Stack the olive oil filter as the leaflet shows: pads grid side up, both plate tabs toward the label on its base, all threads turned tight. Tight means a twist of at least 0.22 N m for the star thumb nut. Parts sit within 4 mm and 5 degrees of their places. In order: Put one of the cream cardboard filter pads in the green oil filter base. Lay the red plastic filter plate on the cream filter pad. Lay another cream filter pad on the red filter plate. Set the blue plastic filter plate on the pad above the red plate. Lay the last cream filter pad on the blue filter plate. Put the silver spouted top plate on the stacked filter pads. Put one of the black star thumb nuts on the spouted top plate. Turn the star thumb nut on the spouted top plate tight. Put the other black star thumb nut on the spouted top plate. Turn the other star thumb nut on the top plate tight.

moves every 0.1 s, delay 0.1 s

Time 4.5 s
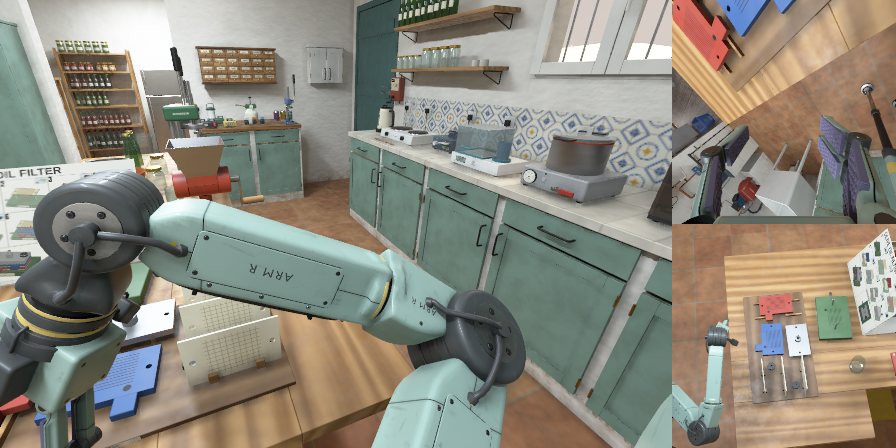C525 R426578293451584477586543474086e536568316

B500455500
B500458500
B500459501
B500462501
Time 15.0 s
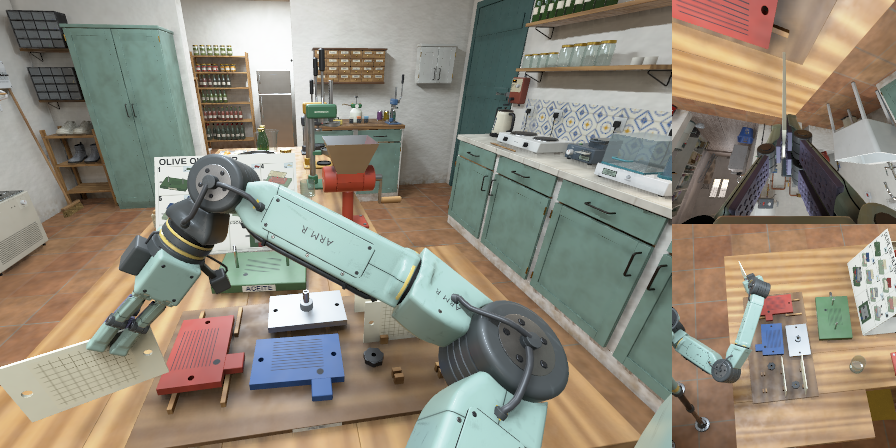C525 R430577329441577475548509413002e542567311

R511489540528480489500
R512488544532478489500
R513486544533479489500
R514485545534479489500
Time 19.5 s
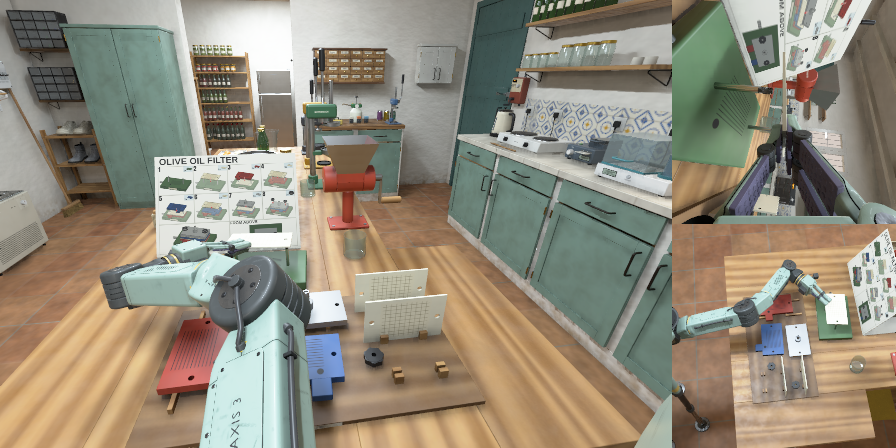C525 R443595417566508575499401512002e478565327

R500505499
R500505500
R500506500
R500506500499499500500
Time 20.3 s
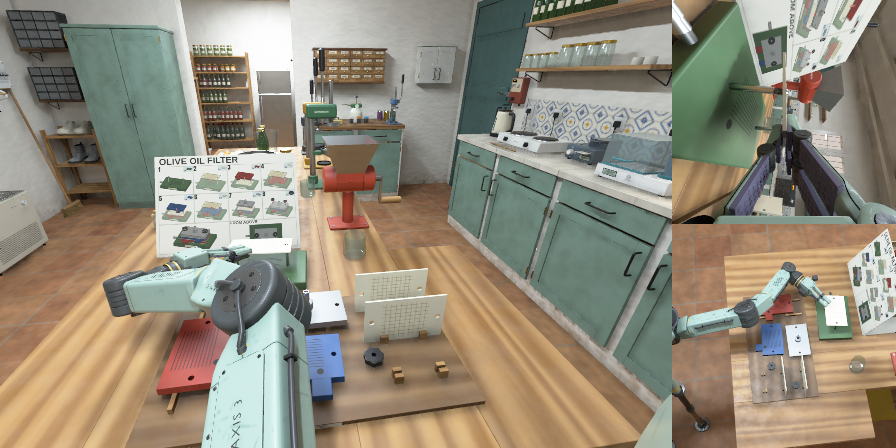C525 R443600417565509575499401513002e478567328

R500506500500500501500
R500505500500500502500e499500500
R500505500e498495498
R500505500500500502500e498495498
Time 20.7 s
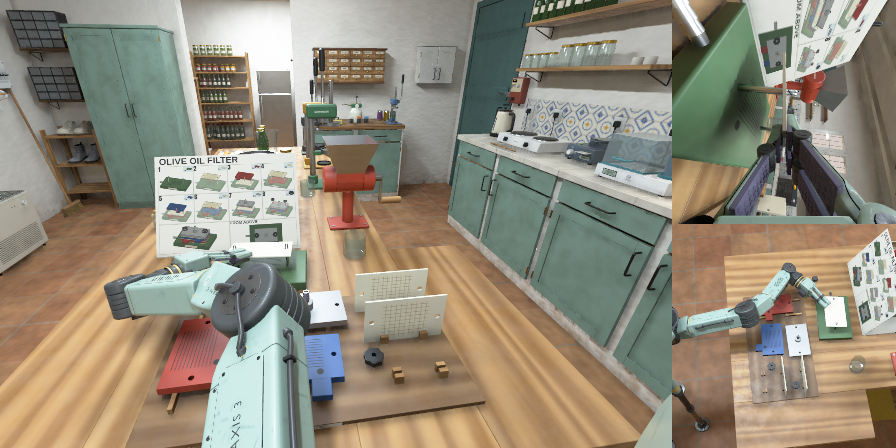C525 R444602417565510575500401513002e477567328

R500506500e498498499
R500506500499500502500
R500506500
R500506500500500502500
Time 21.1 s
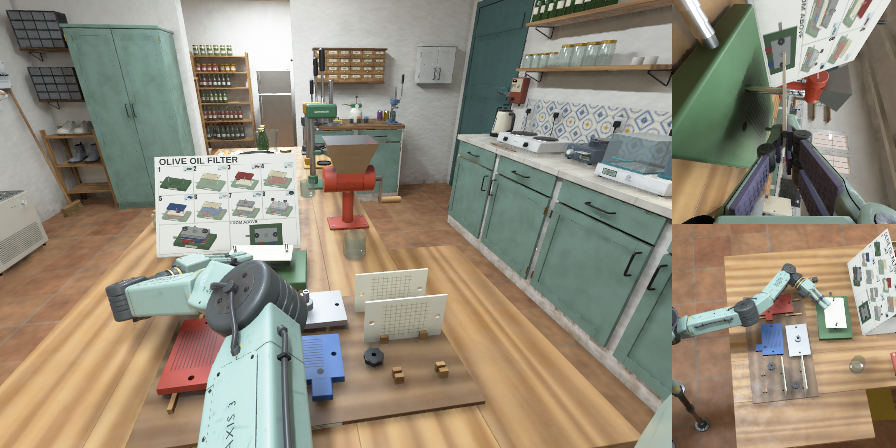C525 R443604417565512575503401514002e477567328

R500506500
R500505500500500501500
R500505500500500501500
R500505500500500502500
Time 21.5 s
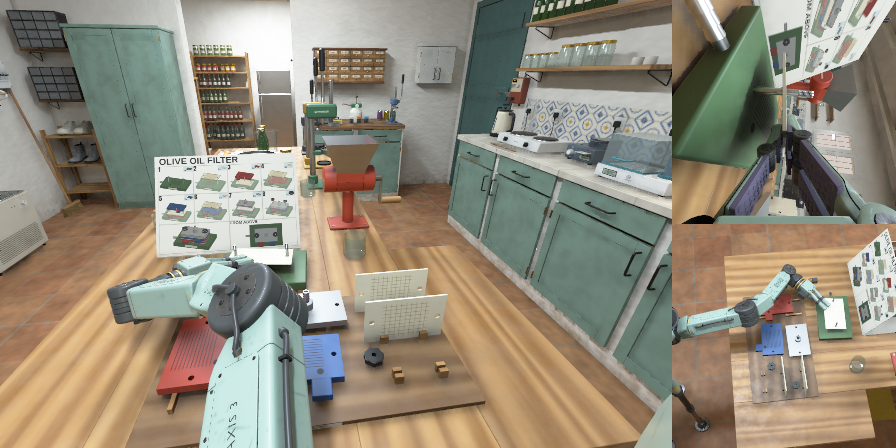C525 R444607417565513575504401514002e477568328

R500506500500500502500
R500505500
R500504500500500501500
R500503500
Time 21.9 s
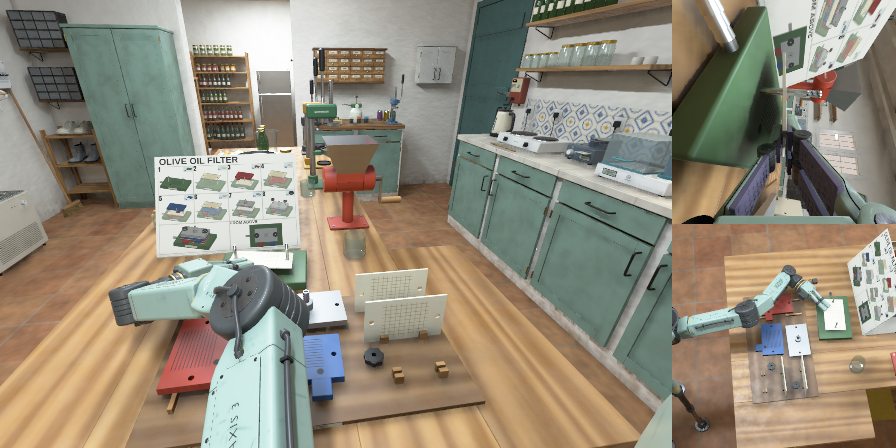C525 R444609417565515575506401514002e477569328

R500503500
hold
hold
hold
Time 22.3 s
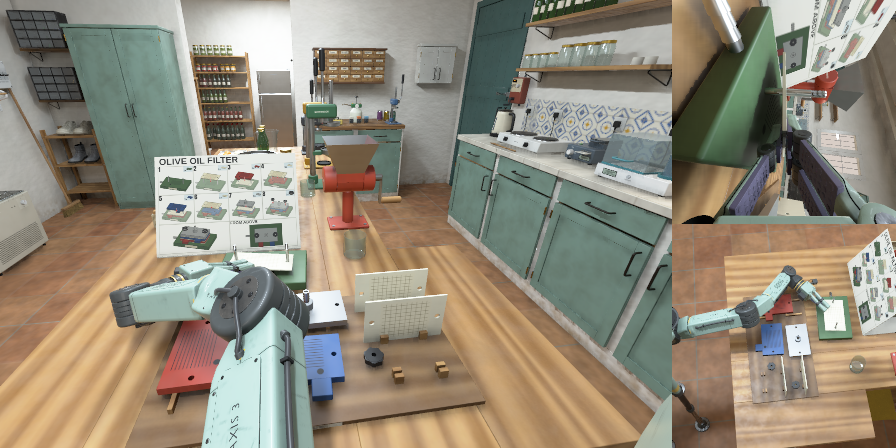C525 R444610417564515575507401514002e477570328

R500499500500500500510
R500500500500500500507
R500500500
hold
hold
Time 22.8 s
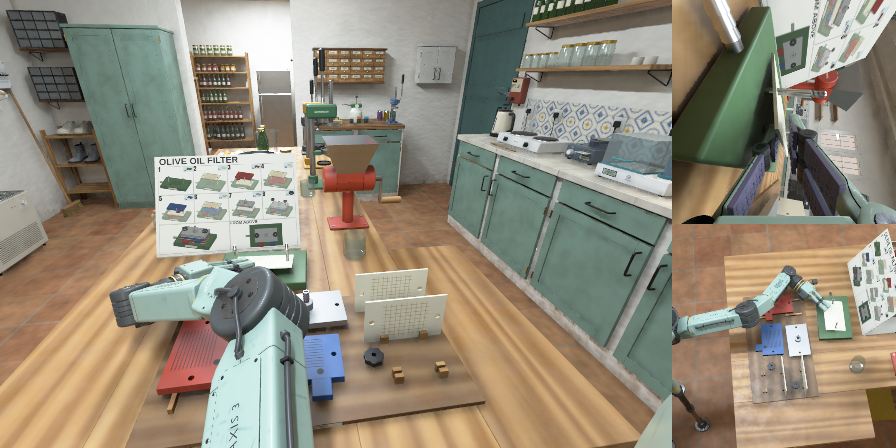C525 R444610417564515575507401514013e477570328

hold
R499500498
R498500495
R496500491
R495499487
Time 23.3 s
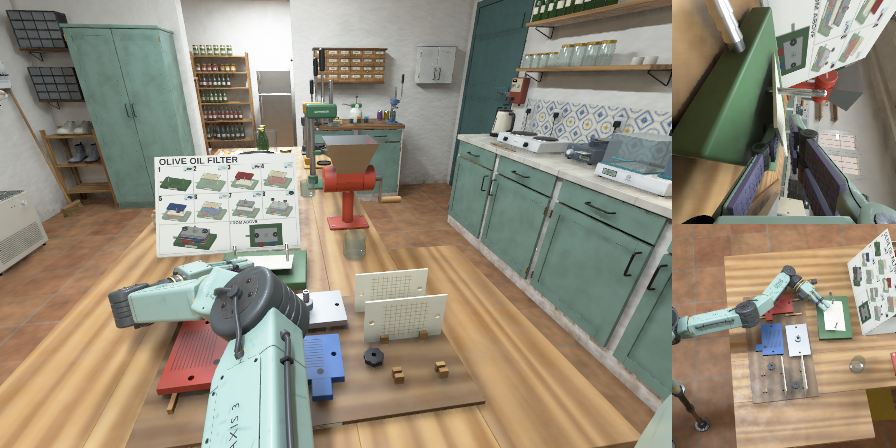C525 R443610416564515575507401514013e477569328

R493499484
R492498482
R492494482500500501500
R493488484500500502500
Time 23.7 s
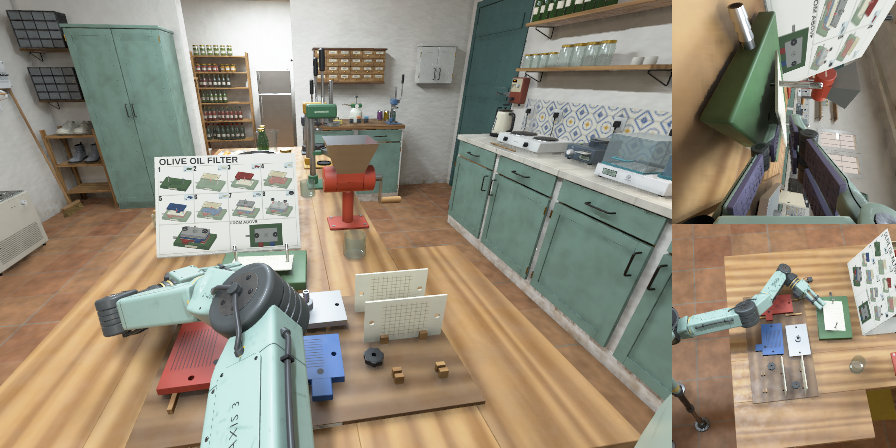C525 R440609409564515575507401514013e477567328

R495481486499499506540
R496477487498498513540
R497475486497498520540
R496478482495498527540
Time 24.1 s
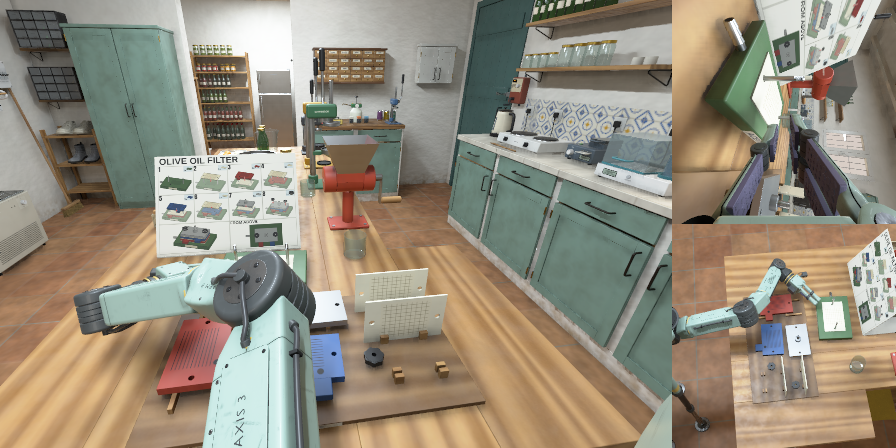C525 R438601403560524576519403516020e484559326

R494483477492500531540
R491488471489503532540
R489493465486505532540
R489499461484508530540
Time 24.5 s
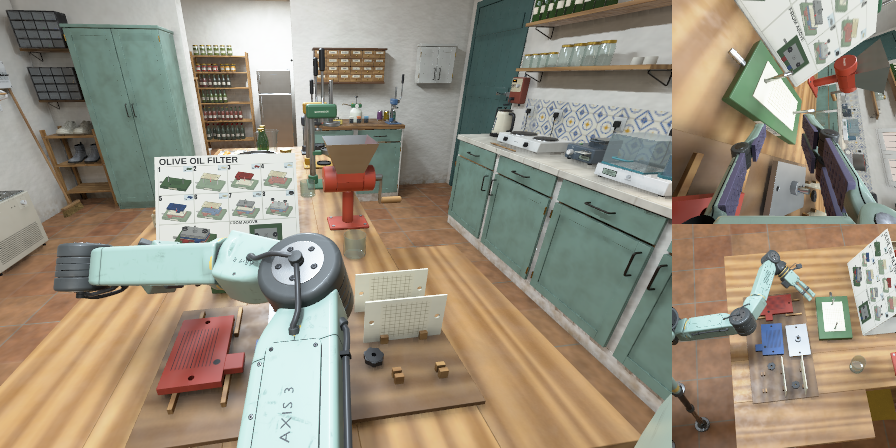C525 R435595393543556571558423526055e497556325

R492502460481510529540e519508501
R495505460479512527540e519505499
R501505462477514524537e521501497
R505506464475514521500e523502496
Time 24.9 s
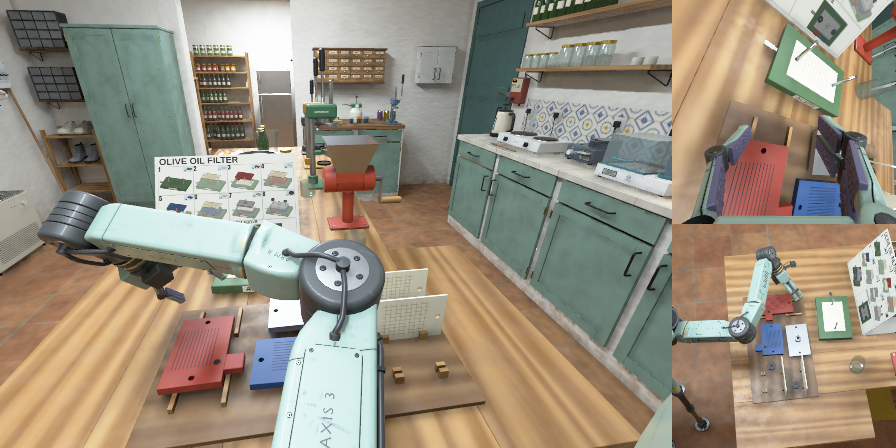C525 R432595376523585548586459530090e505558325

R509506468475514519500e524503496
R512505472475513516500e523503495
R512504477477512512500e520506496
R511503483482509509500e515504497
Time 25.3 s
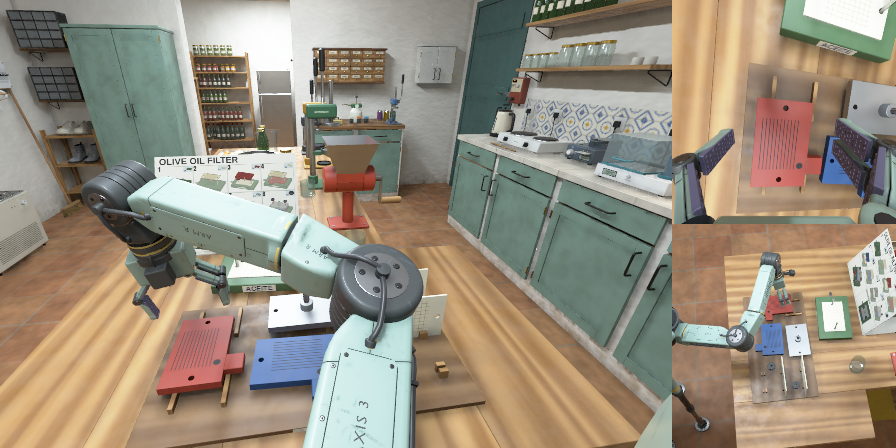C525 R436597364505599514597492521114e515559323

R507502490488506505500e509502498
R504501496e504500499
hold
hold
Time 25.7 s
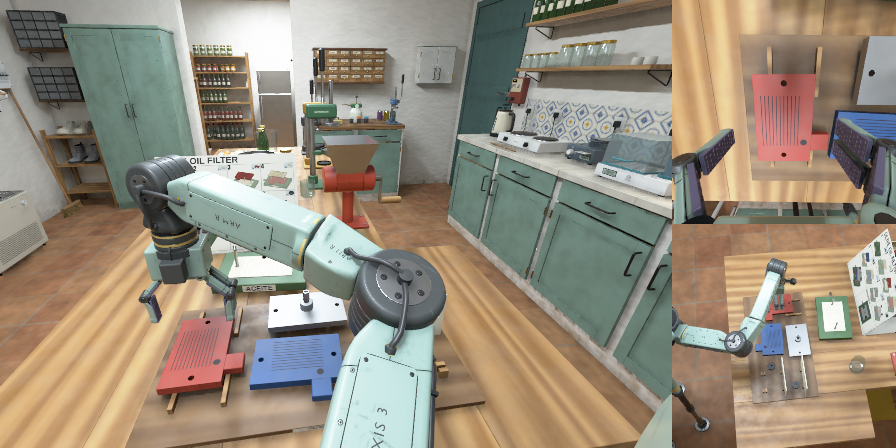C525 R438598360500600500599500514114e517560322

hold
hold
R500505500
R500510500
R500516500
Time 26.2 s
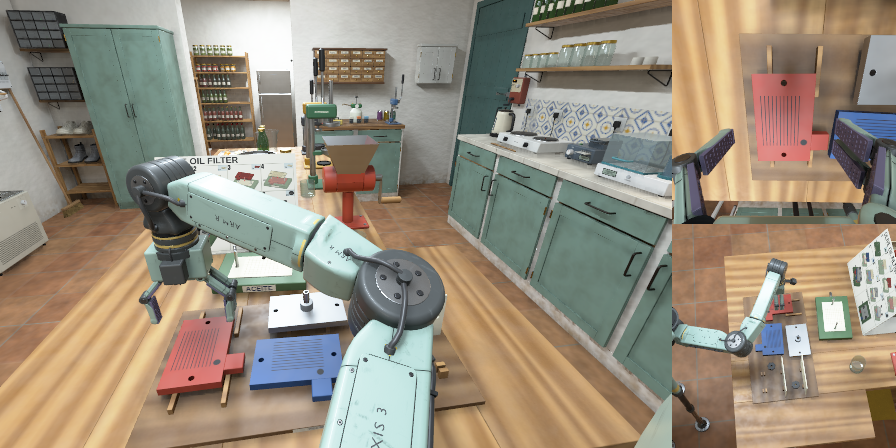C525 R438599360500600500599500515114e517561322

R500520500
R500522500500499500500
R500522500
R500521500
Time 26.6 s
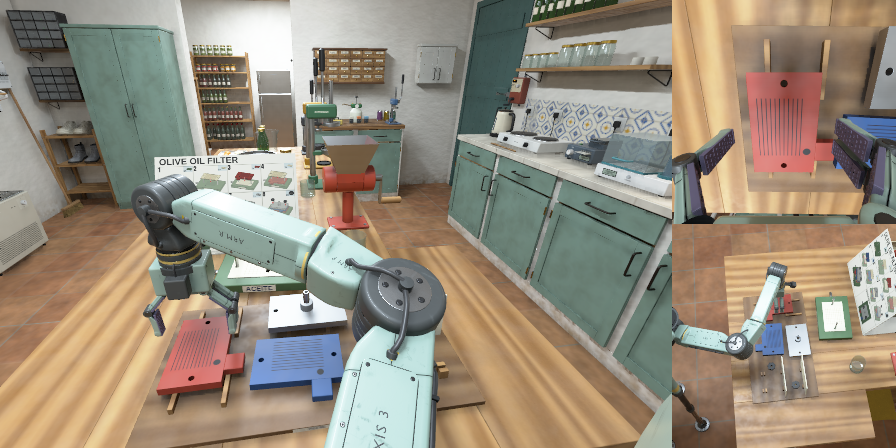C525 R438607360500600500599500516114e519565323

R500518500
R500515500
R500511500
R500506500
